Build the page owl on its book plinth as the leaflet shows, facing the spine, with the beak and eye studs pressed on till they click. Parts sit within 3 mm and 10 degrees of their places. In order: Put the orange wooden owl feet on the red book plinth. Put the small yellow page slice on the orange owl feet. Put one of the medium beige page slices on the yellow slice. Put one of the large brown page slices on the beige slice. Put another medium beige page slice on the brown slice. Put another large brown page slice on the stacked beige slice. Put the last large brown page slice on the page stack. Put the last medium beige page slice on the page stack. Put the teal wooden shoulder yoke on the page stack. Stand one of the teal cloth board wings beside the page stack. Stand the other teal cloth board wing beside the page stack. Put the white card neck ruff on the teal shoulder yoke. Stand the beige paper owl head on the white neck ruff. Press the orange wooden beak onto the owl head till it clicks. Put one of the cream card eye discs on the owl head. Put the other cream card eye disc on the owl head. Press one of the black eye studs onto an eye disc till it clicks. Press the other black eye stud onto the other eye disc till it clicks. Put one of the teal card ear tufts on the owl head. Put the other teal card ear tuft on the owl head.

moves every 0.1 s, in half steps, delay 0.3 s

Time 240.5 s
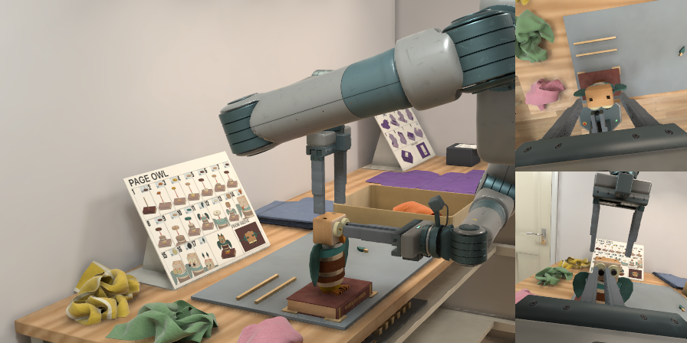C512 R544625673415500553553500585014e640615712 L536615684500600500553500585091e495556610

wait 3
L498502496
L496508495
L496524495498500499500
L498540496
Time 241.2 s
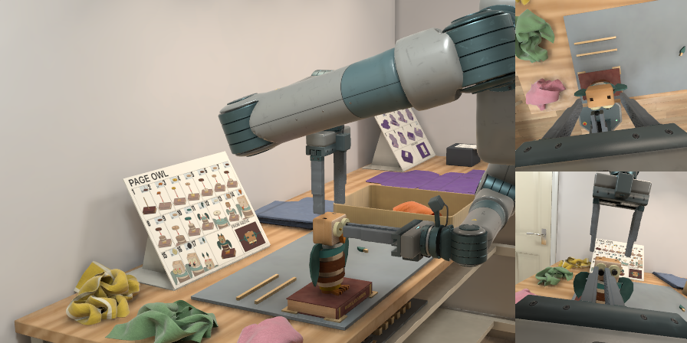C512 R544625673415501553553500585014e640615712 L536615684500600500553500585091e495556610

L500552497
L501552498
L501540498
L502524497
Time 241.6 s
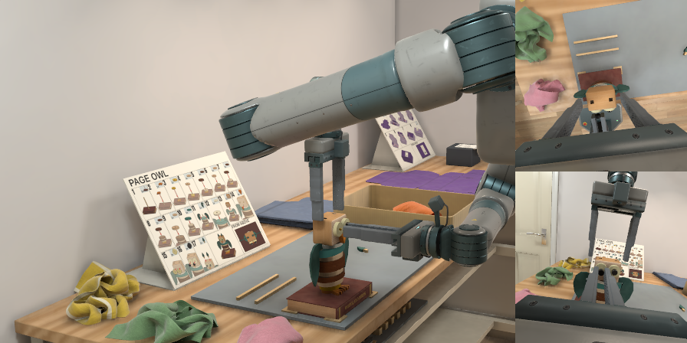C512 R544625673415501553553500585014e640615712 L535620684500600500553500585091e496558609

hold
L500502497
hold
L501498498502500501460
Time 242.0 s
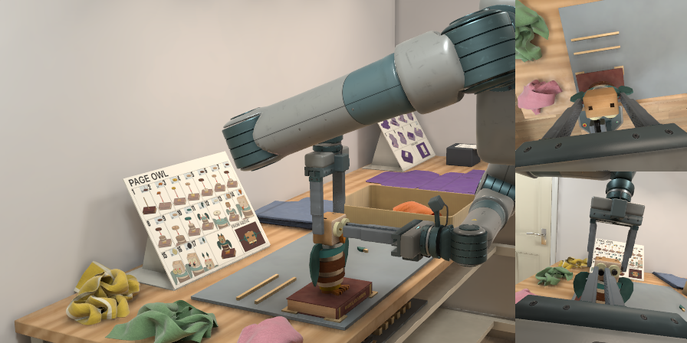C512 R544625673415501553553500585014e640615712 L535627684500600499553500585091e497562608

L501498498502500501460
L501498498500500500460
L501500498500500500490
L501500498500500500490
L502500497500500500490
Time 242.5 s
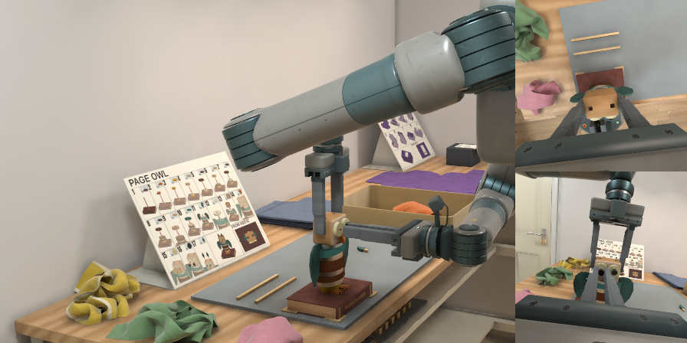C512 R544625673415501553553500585014e640615712 L535627684500600500553500585071e497563608

hold
hold
hold
hold
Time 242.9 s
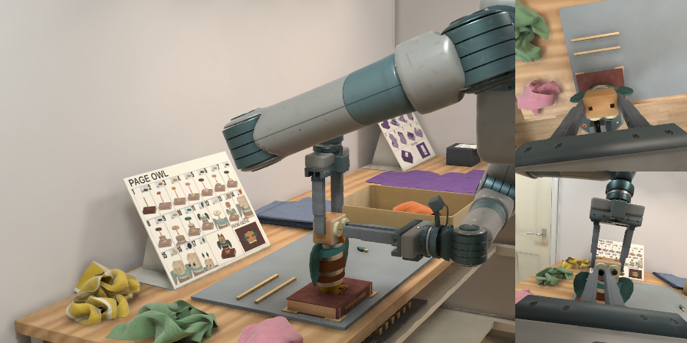C512 R544625673415501553553500585014e640615712 L535627684500600500553500585072e497562608

hold
hold
hold
R497498500
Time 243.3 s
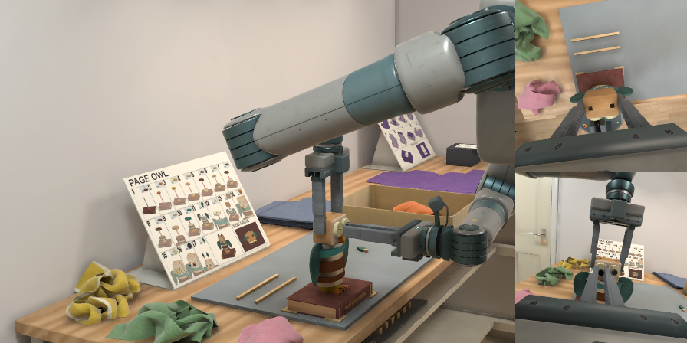C512 R544625673415501553553500585014e640615712 L535627684500600500553500585072e497563608

R493498502
R489498504
R490498503
R492498504
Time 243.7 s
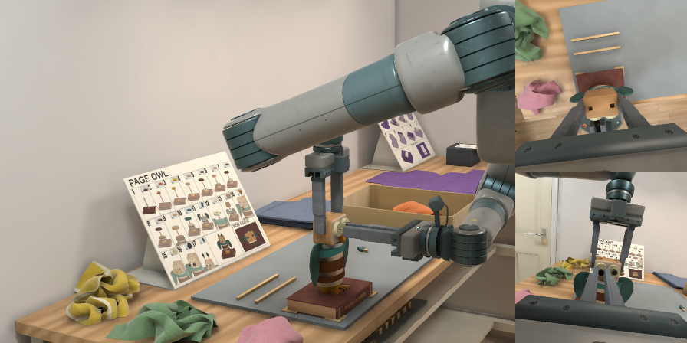C512 R544625673415501553553500585014e640615712 L535627684500600500553500585072e497563608

R493498502
R496498502
R497498500
hold
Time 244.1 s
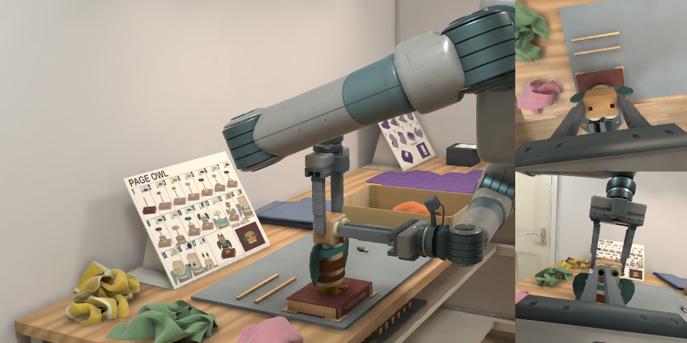C512 R542625674415501553553500585014e639615712 L535627684500600500553500585072e497563608

hold
hold
R497498500
R496498502 L504500495
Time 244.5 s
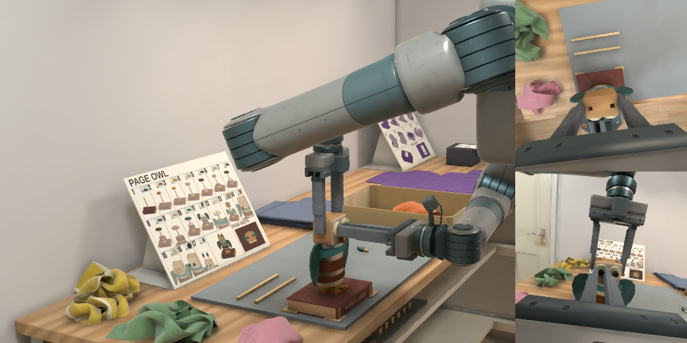C512 R541625675415501553553500585014e639615713 L535627684500600500553500585072e497563608

R493498502
R491498506 L506500495
R490496507499502502500 L508500493
R488496506
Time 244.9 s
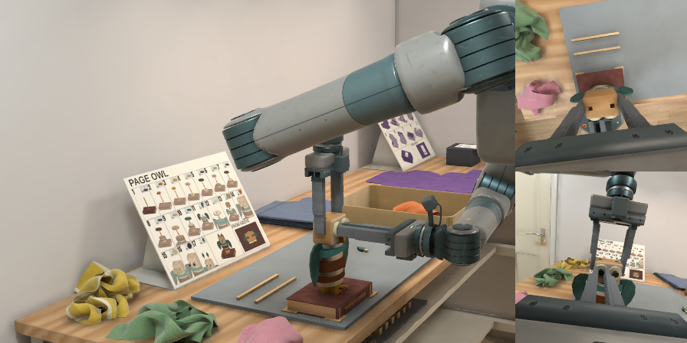C512 R541625675415501553553500585014e638615713 L535627684500600500553500585072e497563608

hold
R491498506
hold
hold
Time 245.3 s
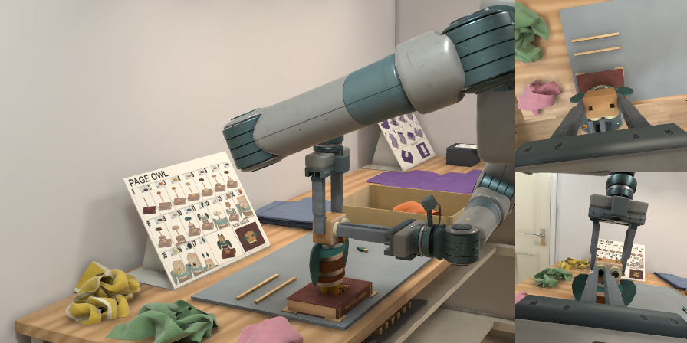C512 R541625675415501553553501585014e638615713 L535627684499600500553500585072e497562608

R495498504 L508500493
R500496500 L504500495
R504496498e494496505
R505498496e495498504 L502500497
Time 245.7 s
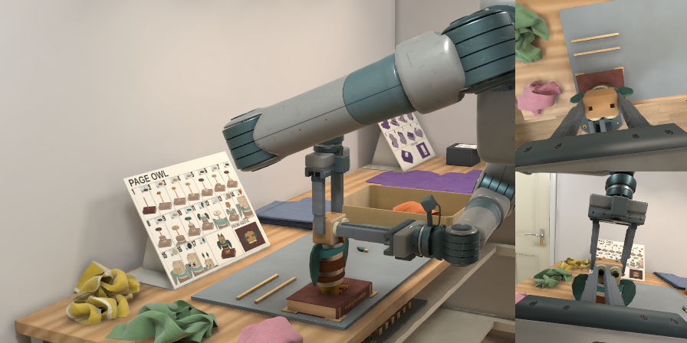C512 R541625675415500553553501585014e638615712 L535627684499600500553500585072e497562608

R505498496
L500500497
hold
hold
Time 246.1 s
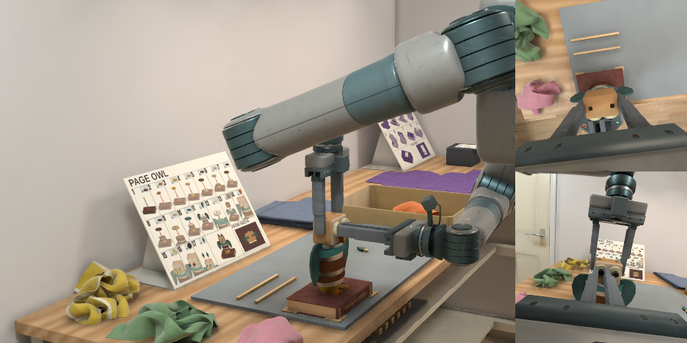C512 R541625675415501553553501585014e638615713 L535627684500600500553500585072e497563608

R505498496500500500510 L500500497500500500516
R505498496500500500508
hold
hold
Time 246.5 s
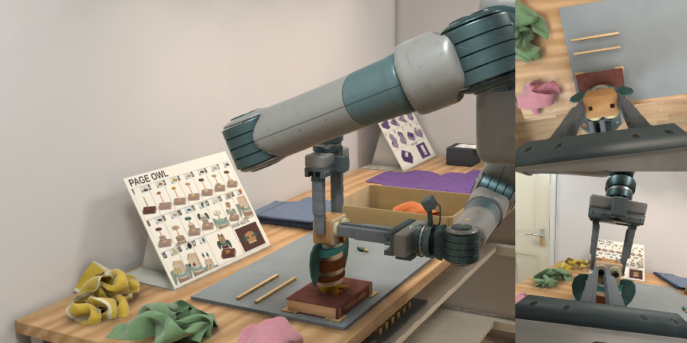C512 R541625675415500553553501585014e638615713 L535627684500600500553500585072e497563608

R502498497 L501490498
R504498495 L501478498
R510498490 L501458498
R521498486 L501436498
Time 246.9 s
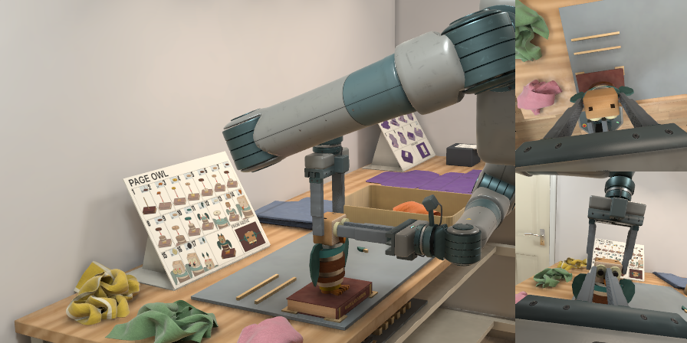C512 R541625675415501553553501585022e638615713 L535627684500600500553500585088e497563608

R530498487 L498434493e486460505
R534498495 L492450481
R538500519501500498500 L474474455
R545500547498500496500 L453490424
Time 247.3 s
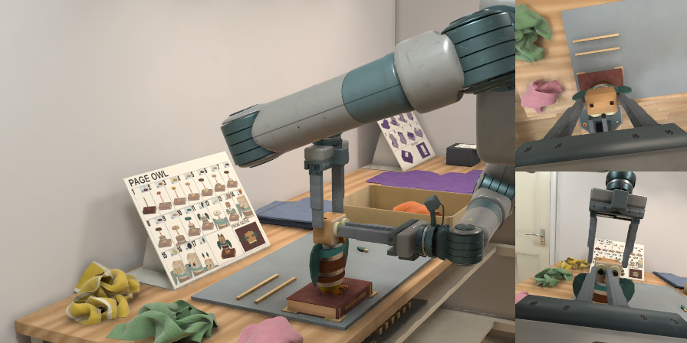C512 R543625674415501553553501585022e639615712 L535622684500600500553500585088e496560609

R552502580492500491500e560452576 L433496396
R558504612484500485500e573426601 L424498376
R558508635475502476500e580400619 L420498368
R553510648467502470500e583380622 L418498367
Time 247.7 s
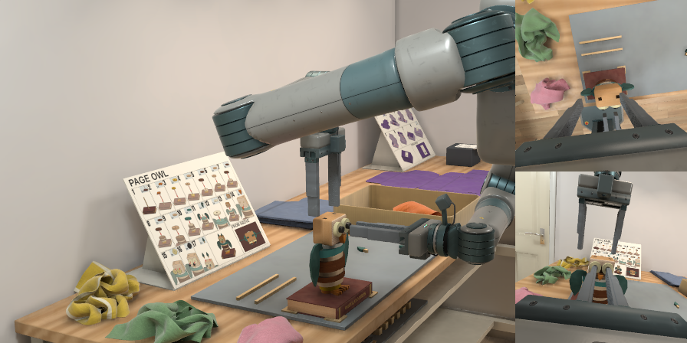C512 R549625676415502553553500585022e645614715 L531615678500600500553500585088e492556603

R541512644464504465500e571370615 L420498368
R526512633462504464500e556366601 L418500367
R515512619461506462500 L418500367
R507512609462508461500 L416500366
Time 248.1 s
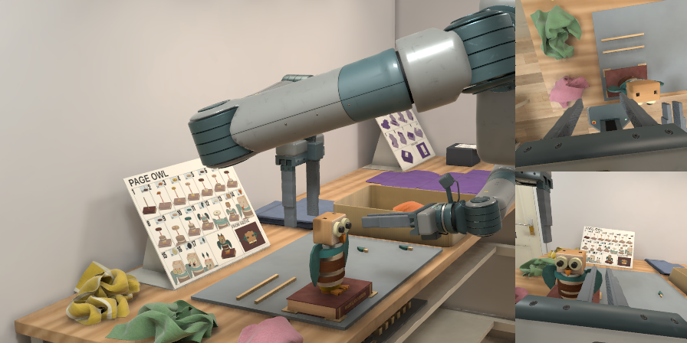C512 R559626698417519552554505584022e658599734 L517615656500600500553500585088e483555579

R507512603462508461500 L416498366
R506510600460508460500 L416498366
R508510602460510460512 L418498367e522464359
R508510602462510458500 L420498368e529462366
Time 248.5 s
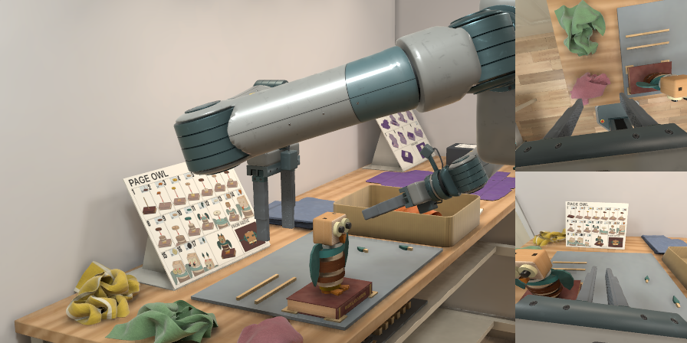C512 R562629721426548547558511581022e667576750 L503615634500600500553500585088e481552552

R509510600463512459500 L418498370e536462371
R511512601463512459500 L418498370e541464380
R512522600464512458500 L425498380
R510536598464512458500 L440498401
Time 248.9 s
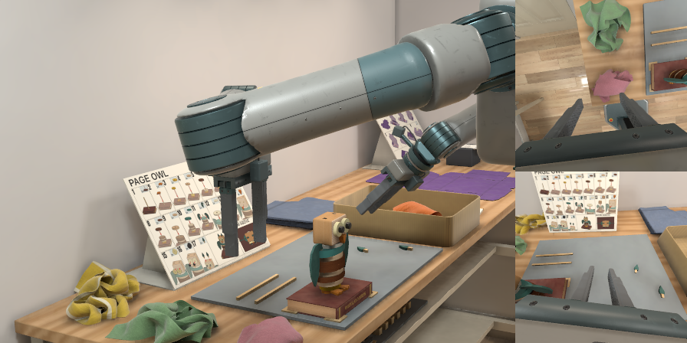C512 R562631738443573537565514574034e670558758 L488615611500600500553500585088e484546526

R510556596464514458500 L458506433
R510576596467514457500 L478518463
R511588591469514459500 L493522487
R511594581474512462500 L501516496
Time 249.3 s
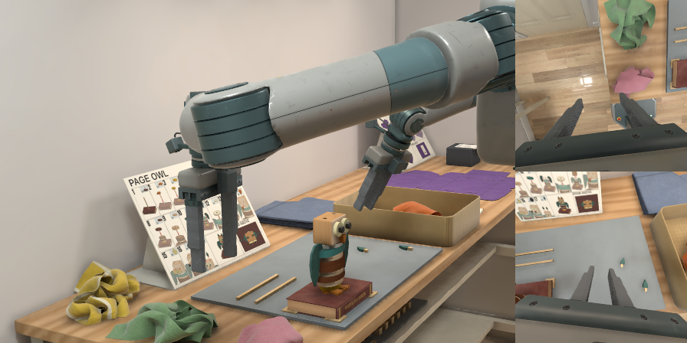C512 R564635757465591523573511567034e666548761 L475615590501600500553500585088e491541507

R509584564480510470500
R510572543489506479500 L503500500
R507550523494504488500
R507532510
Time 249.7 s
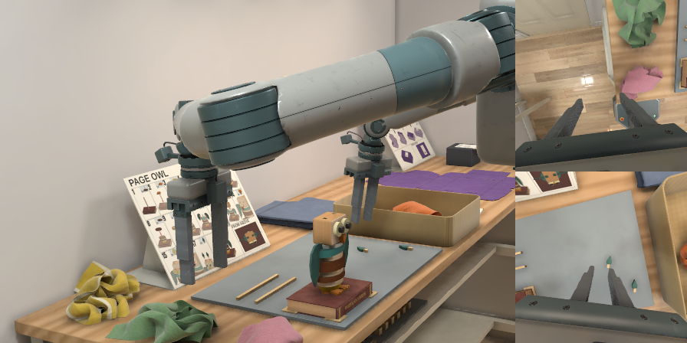C512 R565649773490599506581505559034e651551762 L472618585500600500553500585088e493541504

hold
hold
hold
hold
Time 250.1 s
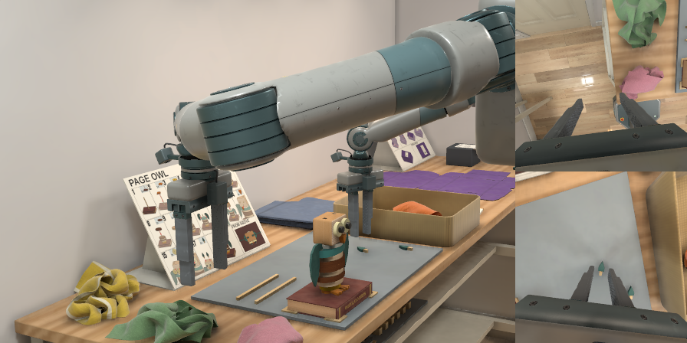C512 R566659779500600499583500556034e641557760 L472618585500600499553500585088e493541504

R501502498
R503508500502502501500
R503520500
R503532500
R501540498
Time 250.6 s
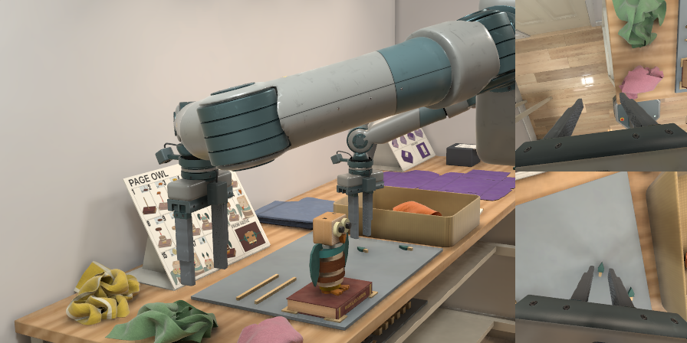C512 R566660779500600500583500556034e641557759 L472618585500600499553500585088e493541504

R501542498e474520491
R501532498
R501520498
R503508500500500500500
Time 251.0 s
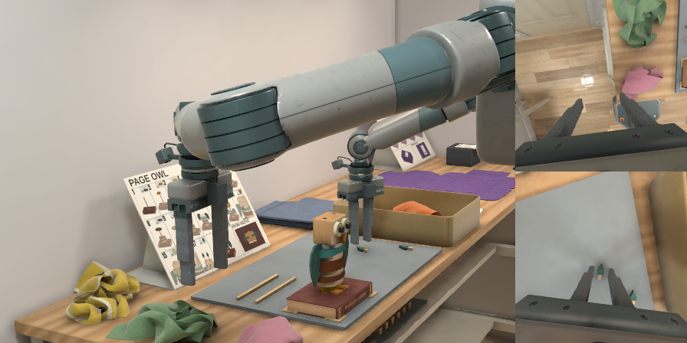C512 R566665779500600500583500556034e640560758 L472618585500600499553500585088e493541504

R503502500500500500466
hold
hold
hold
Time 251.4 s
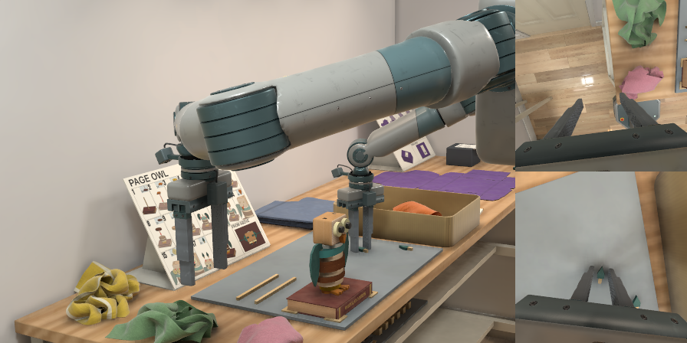C512 R566670779500600500583500556034e638561758 L472618585500600499553500585088e493541504

hold
R501494498 L501498498
R501488498
R501472498
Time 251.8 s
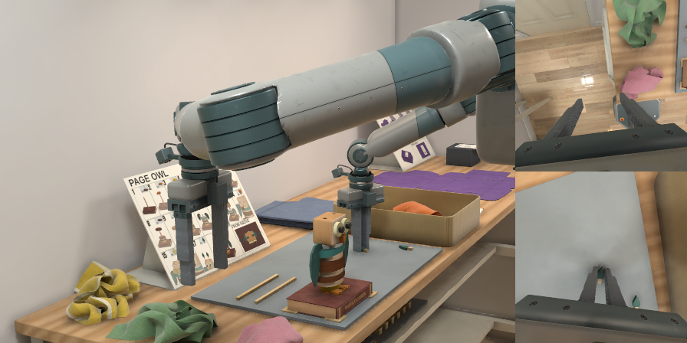C512 R566670779500600500583500556017e638561757 L472618585500600499553500585088e493541504

R501456498
R502444497
R500442493502498501500
R499444482506496509500
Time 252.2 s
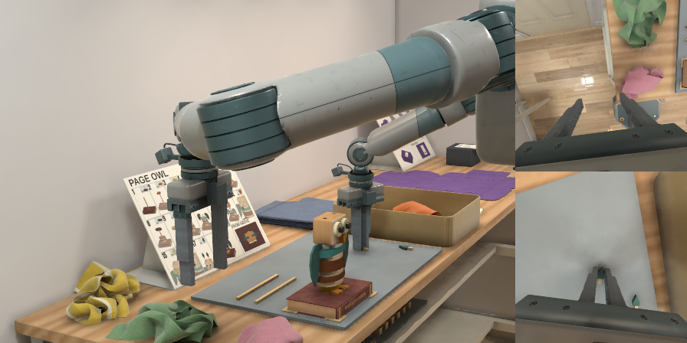C512 R566669779500600500583500556017e639561758 L472618585500600499553500585088e493541504

R493446470512494517500
R490440450519492527500
R488430430525488537500
R486420416530486543500
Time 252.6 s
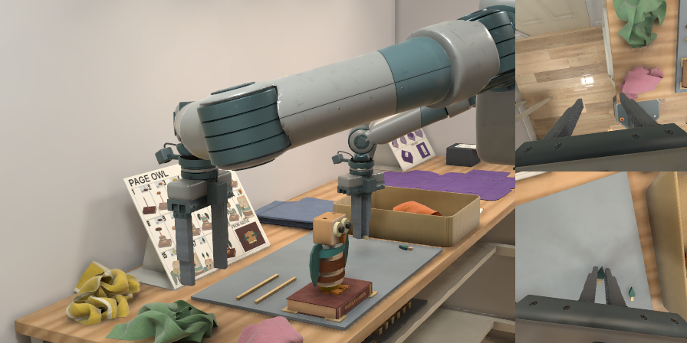C512 R566659778498600502583500556017e643556760 L472618585500600499553500585088e493541504

R483412407532484547500
R481406403534484548500
R481404403536484548500
R481402403539486548500
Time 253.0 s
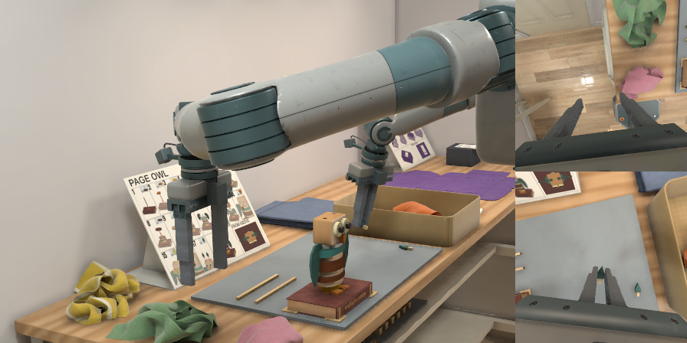C512 R564648768479597515578507562017e657551761 L472618585500600499553500585088e493541504

R481400403541486549500
R482402401542488547500
R482404401542488547500
R481414397545490547500
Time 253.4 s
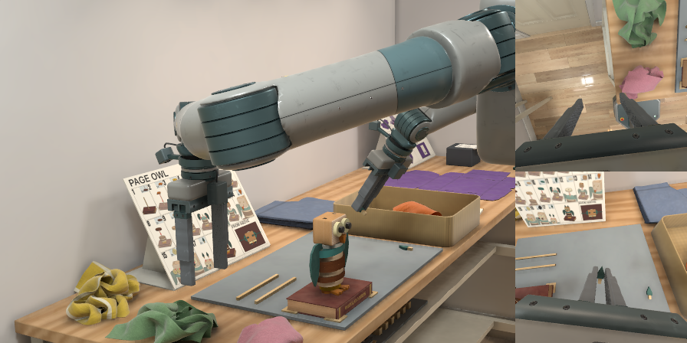C512 R560632752452582532569513571017e669551760 L472618585500600500553500585088e493541504

R477428392545492547500e451604465
R468448377546494545500e423634449
R458462364546496545500e402652428
R447476352544498541500e386662405
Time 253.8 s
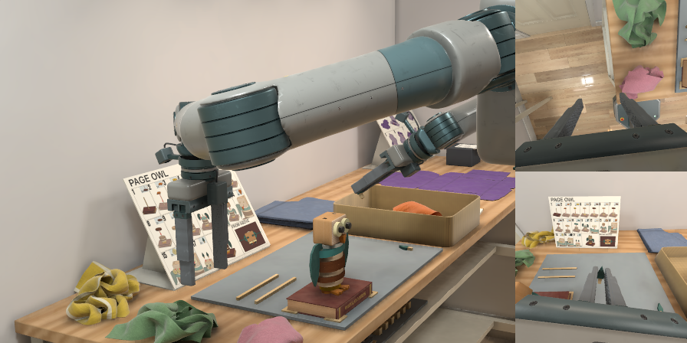C512 R557615735429555544560513579017e669560757 L472618585500600500553500585088e493541504

R441484347540498536500e380652391
R441496359533500530500e390624393
R446504383524500521500e408590407
R458514420513500513500e435556433
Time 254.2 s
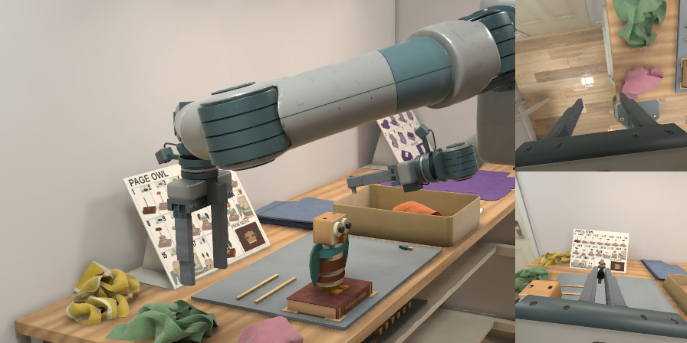C512 R550608713417522552554506584017e655584746 L472618585500600499553500585088e493541504

R472518451506498505500
R485516476
R494510491
R501504498500500500500
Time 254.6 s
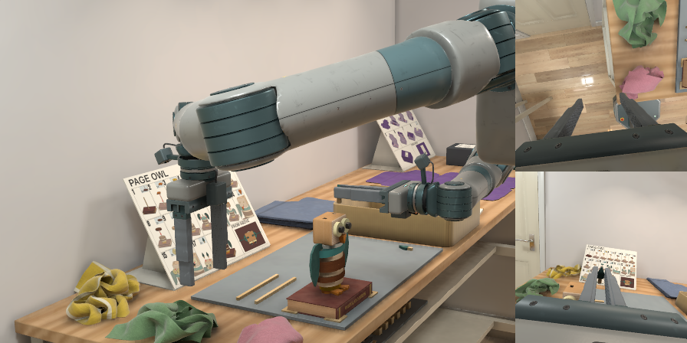C512 R540608691416501554554500584016e638602729 L472619585500600500553500585088e493541504

hold
hold
hold
hold
